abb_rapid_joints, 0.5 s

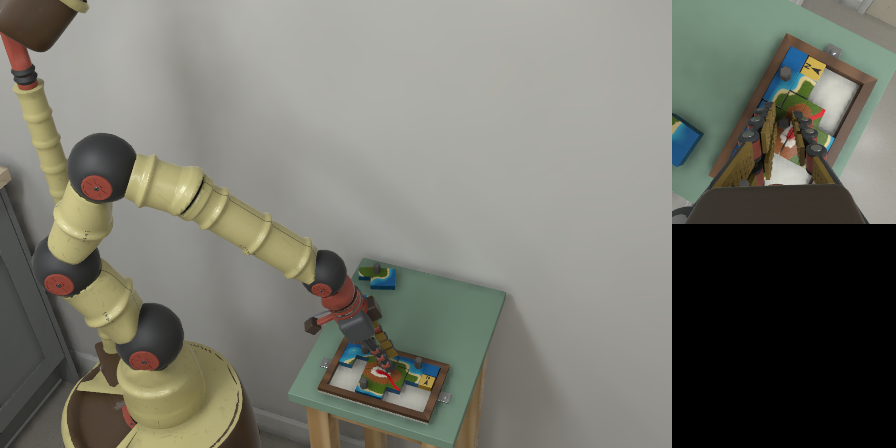R joints 25 -28 47 114 8 25 -14, 441 -175 54, 38 -11 -92, -30 -95 -1, 19. Torso joints 91. Camera -56 -1113 1313, 30 70 -65, 90 -44 -5
MoveAbsJ [25.2,-28.3,46.7,114.1,8.1,24.6,-14.3], vmax, fine, tool0;
g_MoveTo 19.5;
Set_torso [91.2];

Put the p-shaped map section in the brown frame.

MoveAbsJ [24.8,-28.9,45.4,114.1,7.3,26.5,-13.0], vmax, fine, tool0;
g_MoveTo 29.9;
